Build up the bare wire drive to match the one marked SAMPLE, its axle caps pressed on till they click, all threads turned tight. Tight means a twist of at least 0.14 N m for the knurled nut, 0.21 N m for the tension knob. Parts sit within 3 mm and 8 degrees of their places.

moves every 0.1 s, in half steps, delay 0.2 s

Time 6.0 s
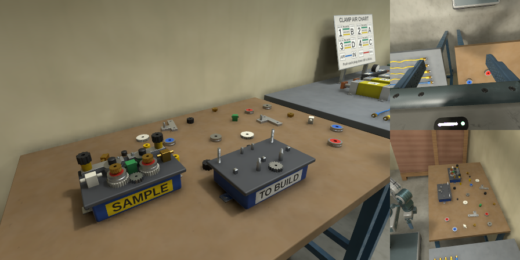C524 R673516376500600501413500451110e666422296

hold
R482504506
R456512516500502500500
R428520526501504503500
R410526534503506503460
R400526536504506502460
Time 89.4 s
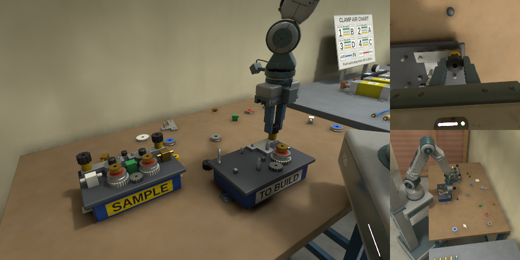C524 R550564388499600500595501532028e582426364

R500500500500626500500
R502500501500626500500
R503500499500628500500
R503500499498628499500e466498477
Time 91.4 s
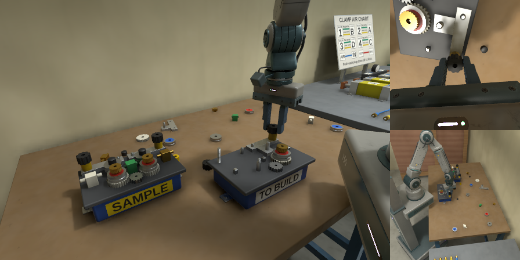C524 R550564388500600501446500584028e551428344

R501500498500626500500
R501500498500626500500e450524470
R503500499500626500500
R503500499500626500500
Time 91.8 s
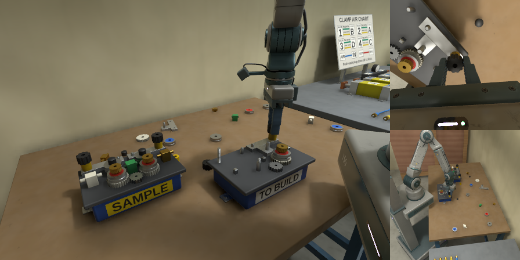C524 R550564388500600500532500595028e542432339

R503500499500618500500
R502500501500578500500
R502500501500532500510
R502500501500506500507
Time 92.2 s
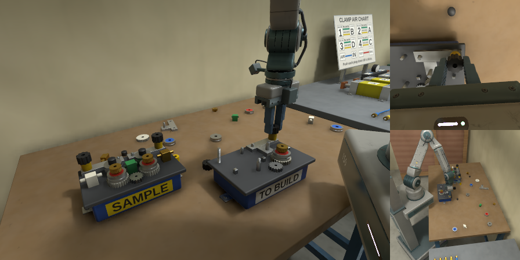C524 R550564388500600501592500539028e533437334

hold
hold
R501500498500490500500
R500500500500448500500
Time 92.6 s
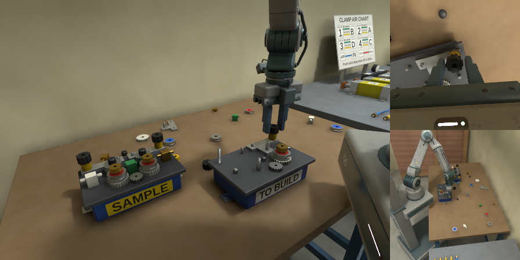C524 R551564388500600501594500533035e533438334

R500500500500404500500
R500500500500378500500
R500500500500374500500
R500500500500374500500
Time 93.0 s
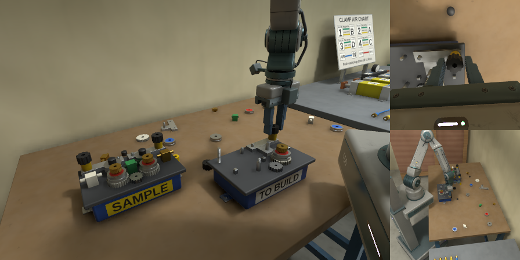C524 R551564388500600501571500570035e539434337

R500500500500374500500
R500498500500374500500
R500498500500372500500
R500500500500372500500
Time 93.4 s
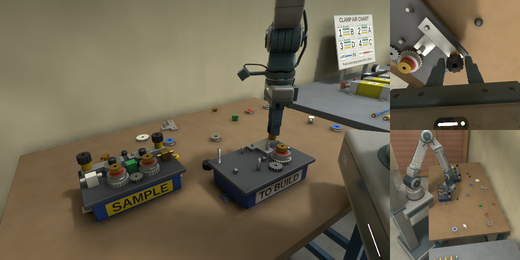C524 R551564388500600501490499599035e548429343

R500500500500374500500
R500500500500374500500
R500500500500374500500
R500500500500374500500
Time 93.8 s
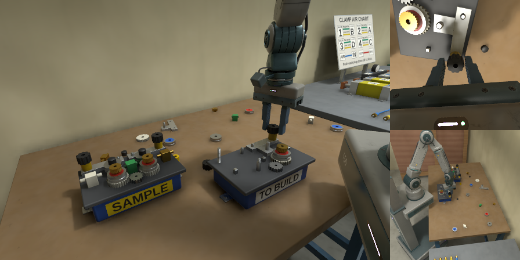C524 R551564388500600501416500554035e556427348

R500500500500374500500
R500500500500374500500
R500500500498374499500
R500498500500374500500
